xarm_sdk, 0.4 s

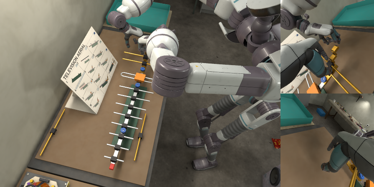R 574 -445 113, 0 0 -100, -99 -11 0, 38, tips 22 18 153, 22 98 154, 9 54 92. L 524 -301 164, 0 -1 -100, -67 74 0, 20, tips 21 -29 152, 23 -83 155, 9 -56 79. Base. Camera 730 688 1119, -11 -59 -80, -99 13 5
right.set_servo_cartesian([573.9, -445.3, 113.3, -179.7, 0.2, -83.5])
right.set_gripper_position(271)
right.move_thumb(21.7, 17.8, 152.9)
right.move_index(21.7, 98.4, 154.4)
right.move_middle(8.8, 54.0, 92.4)
left.set_servo_cartesian([524.3, -301.0, 163.8, -179.8, -0.3, -137.9])
left.set_gripper_position(146)
left.move_thumb(20.8, -28.7, 152.1)
left.move_index(22.9, -82.9, 154.6)
left.move_middle(9.0, -56.2, 78.6)
base.move(0.0, 0.0, 0.0)

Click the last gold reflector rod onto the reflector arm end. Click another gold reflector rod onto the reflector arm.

right.set_servo_cartesian([580.8, -395.6, 155.4, -179.8, 1.2, -85.3])
right.set_gripper_position(273)
right.move_thumb(21.8, 17.5, 152.9)
right.move_index(21.8, 98.7, 154.5)
right.move_middle(8.8, 54.2, 91.9)
left.set_servo_cartesian([539.4, -241.9, 188.9, -179.9, -2.0, -130.3])
left.set_gripper_position(275)
left.move_thumb(21.4, -17.8, 153.1)
left.move_index(21.1, -98.3, 154.7)
left.move_middle(9.0, -54.0, 91.7)
